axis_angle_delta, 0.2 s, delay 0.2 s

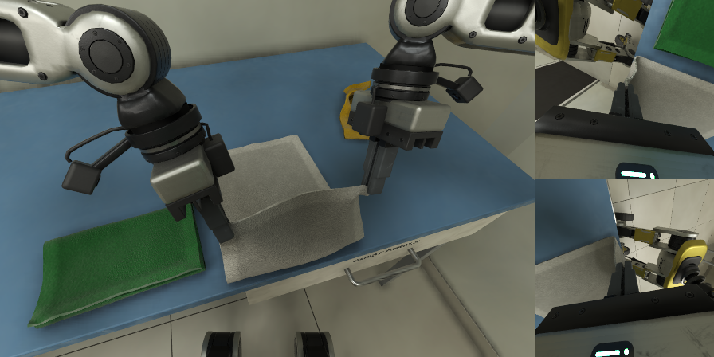R 326 -151 944, -41 5 -91, -87 -30 38, 2. L 255 58 943, -30 -28 -91, 88 29 -38, 3. Base. Head 0 52. Camera 115 0 1224, 62 0 -79, 0 -100 0

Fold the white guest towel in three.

right position: 5.1 1.6 -4.0; rotation: -0.87 0.23 0.45 5.6; gripper: 0.0
left position: 4.5 1.7 -3.9; rotation: 0.50 0.86 -0.13 4.6; gripper: 0.0
base: 0.0 0.0 0.0
